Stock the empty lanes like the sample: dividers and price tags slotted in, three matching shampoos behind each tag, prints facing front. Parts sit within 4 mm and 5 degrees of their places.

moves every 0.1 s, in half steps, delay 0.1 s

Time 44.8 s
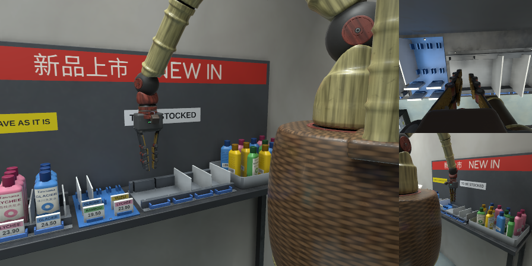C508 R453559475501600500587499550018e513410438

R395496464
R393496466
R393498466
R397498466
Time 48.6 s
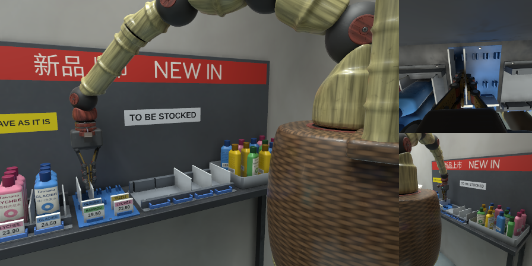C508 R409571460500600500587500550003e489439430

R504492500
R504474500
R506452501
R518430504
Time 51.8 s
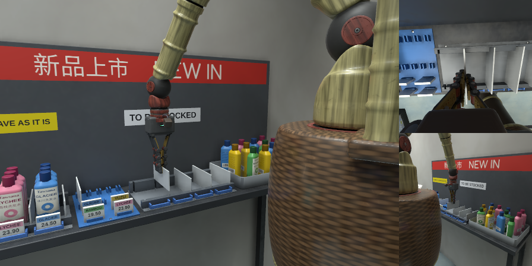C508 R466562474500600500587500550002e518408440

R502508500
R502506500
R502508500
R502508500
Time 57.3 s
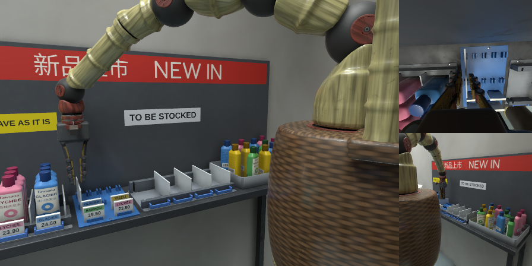C508 R401566455500600500586500550018e487441427

R504516500
hold
hold
hold
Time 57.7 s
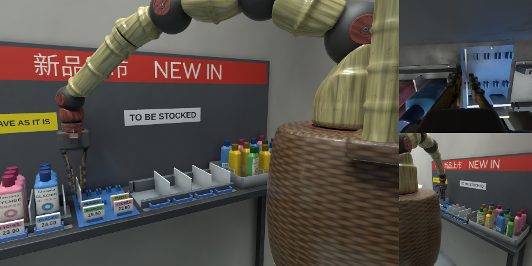C508 R400570455500600500586500550018e486444427

R504496500500500500482
hold
hold
hold
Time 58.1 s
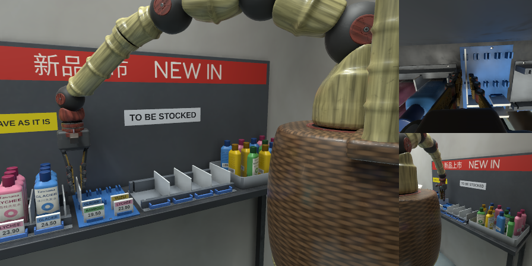C508 R400571455500600500586500550015e486445427

hold
hold
hold
hold
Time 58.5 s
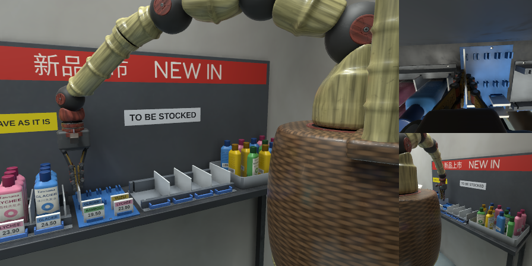C508 R401570455500600500587500550003e486445427

hold
hold
R504492500
R504474500500500502500
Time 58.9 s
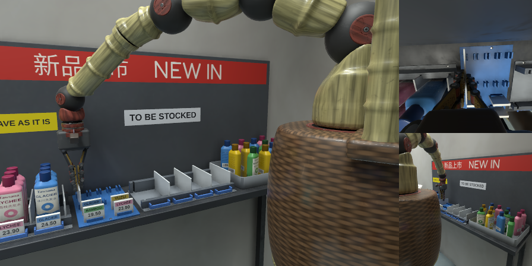C508 R401570455500600500587500550002e486445427

R506452501
R518428502
R536424505
R565442512
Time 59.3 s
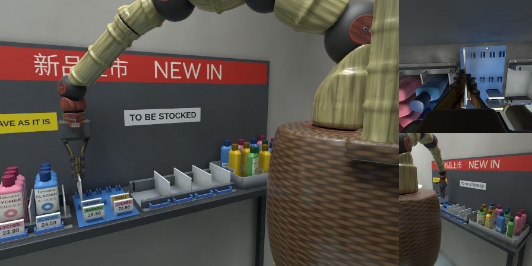C508 R404559455499600501586501550002e490432427

R591470517
R607490516
R607494518
R603496518
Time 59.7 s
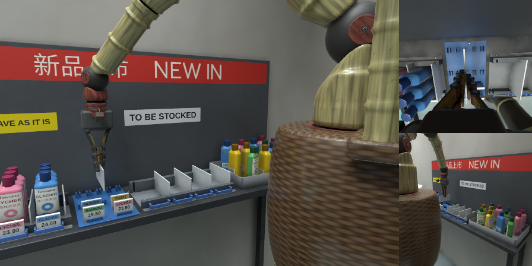C508 R424555459499600500587501550002e500418429

R597498517
R585498514
R575498511
R563498510
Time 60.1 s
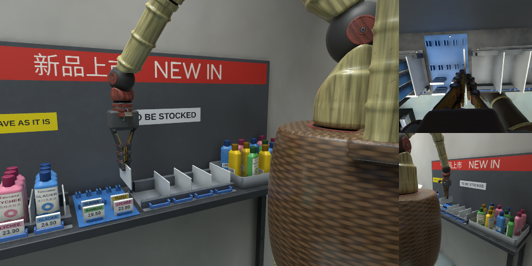C508 R442555462499600500587501550002e508410431

R551502509
R532510505
R514516501
R504512500
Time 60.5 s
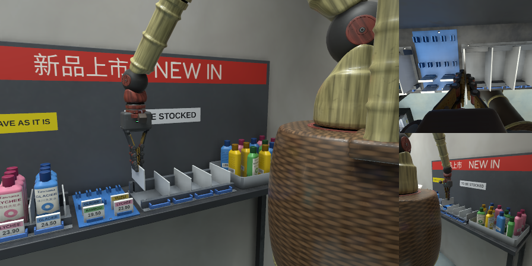C508 R449558463500600500587500550002e511409432

hold
R504498500
hold
hold
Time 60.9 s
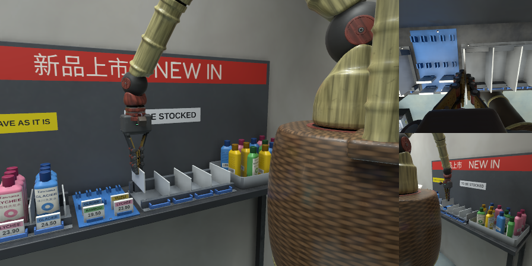C508 R449559463500600500587500550002e510410432

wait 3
R502496500
R502496500
hold
hold
R502498500
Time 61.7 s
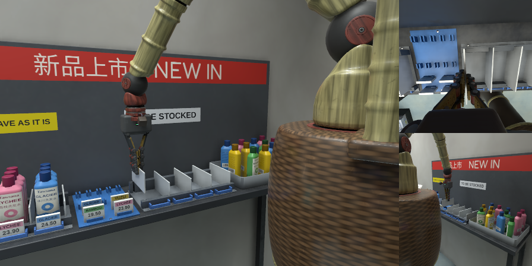C508 R448559464500600500587500550002e510410432

hold
R504502502
R504504502
R504506500
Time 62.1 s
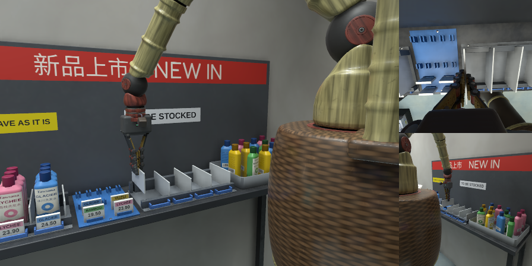C508 R448560464500600500587500550002e510410433

R502506500
R502508500
R504508500
R504508500
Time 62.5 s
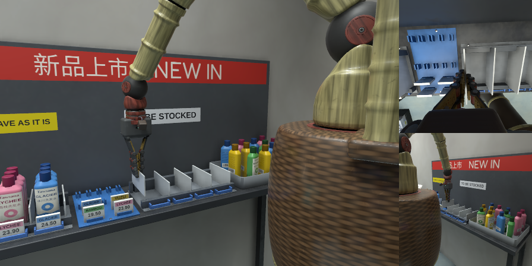C508 R448562464500600500587500550002e509412433

R504508500
R502508500
R502506500
R502506500
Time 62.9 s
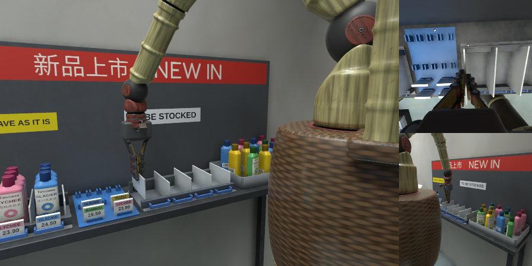C508 R448565464500600500587500550002e508413434

R504506500
R504508500
R504508500
R504508500
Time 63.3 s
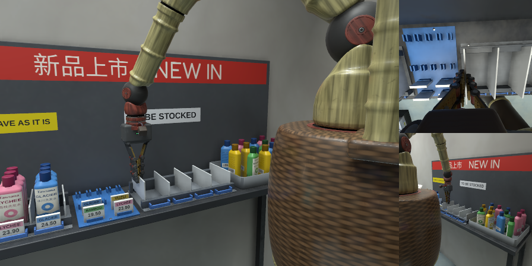C508 R448567464500600500587500550002e508415434

R504508500
R504508500
R502506500
R502506500
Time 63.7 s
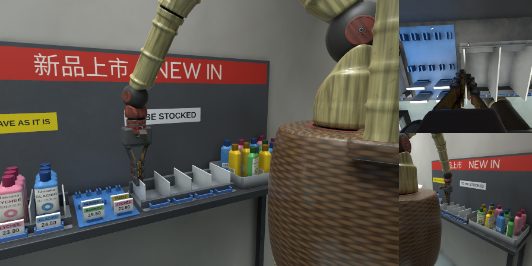C508 R448569464500600500587500550002e507417434

R502506500
R504506500
hold
R502496500
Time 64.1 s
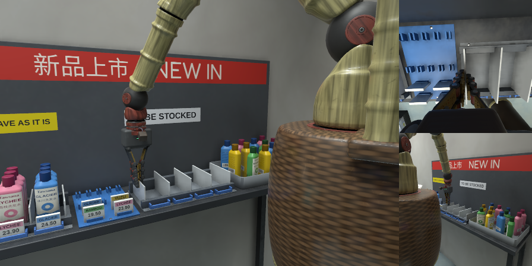C508 R448570464500600500587500550002e506418435

hold
hold
R504496500
hold
hold
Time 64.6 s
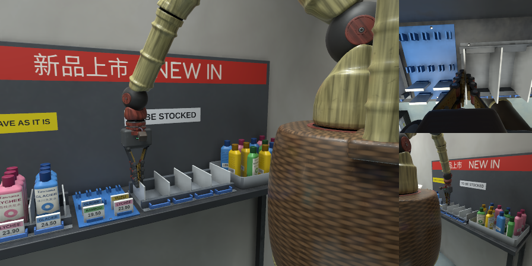C508 R448570464500600500587500550002e506418435

R504496500500500500516
hold
hold
hold
hold
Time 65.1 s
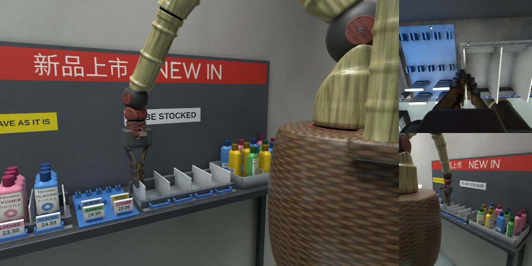C508 R448570464500600500587500550010e506418435

hold
hold
hold
R502494498
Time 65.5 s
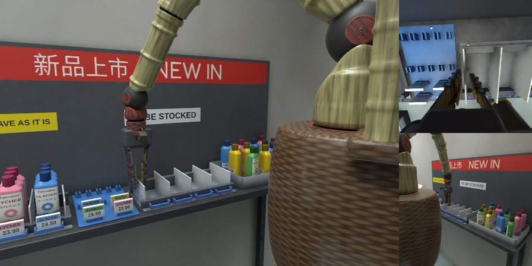C508 R448570464500600500587500550022e506418435

R502474498
R502452498500496500500
R497452494500476500500
R494470483498456500500
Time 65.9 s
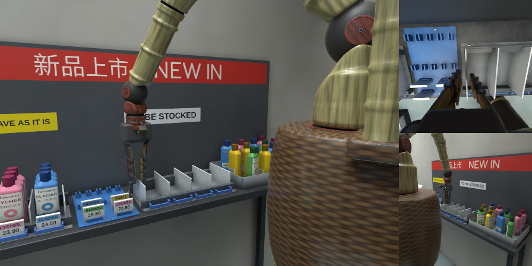C508 R448564463500600500583500556022e508413433

R488484477500442500500
R486490477500438500500
R486494477500436500500
R488496477500436500500
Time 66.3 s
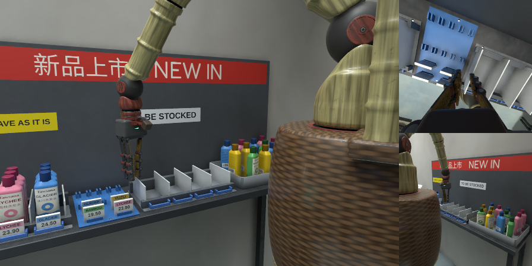C508 R445562458500600500551500586022e507412430

R488496475500436500500
R488496475500436500500
R488496477500436500500
R488498477500438500500
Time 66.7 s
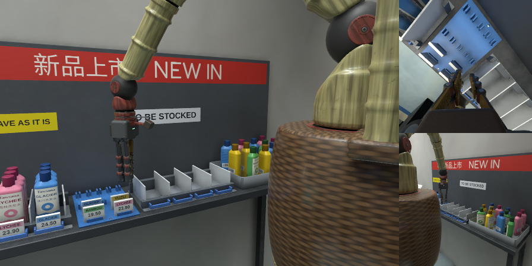C508 R442562453500600501507500600022e506413427

R488502477498438500500
R488504477498438500500
R490510479500444500500
R492514481500452502500
